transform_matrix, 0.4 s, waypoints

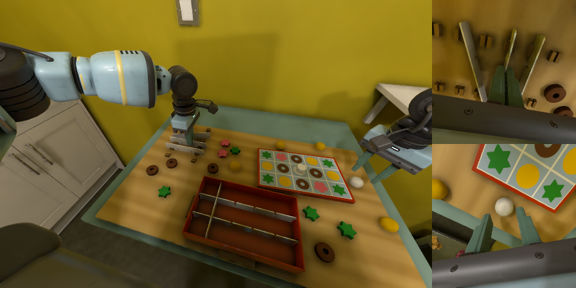R 566 -305 65, 0 0 -100, 71 71 0, 37. L 587 219 38, 0 0 -100, -100 0 0, 1. Base. Head 15 44. Camera 220 22 408, 70 19 -69, 27 -96 0
right matrix: -0.708 0.706 -0.002 0.566 0.706 0.708 0.001 -0.305 0.003 -0.001 -1.000 0.065; gripper: 0.037
left matrix: 0.003 -1.000 -0.001 0.587 -1.000 -0.003 0.001 0.219 -0.001 0.001 -1.000 0.038; gripper: 0.001
base: 0.000 0.000 0.000
head: 0.270 0.762

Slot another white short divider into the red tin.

right matrix: -0.708 0.706 -0.002 0.566 0.706 0.708 0.001 -0.305 0.003 -0.001 -1.000 0.064
left matrix: 0.003 -1.000 0.000 0.587 -1.000 -0.003 0.000 0.219 0.000 0.000 -1.000 0.049; gripper: 0.000
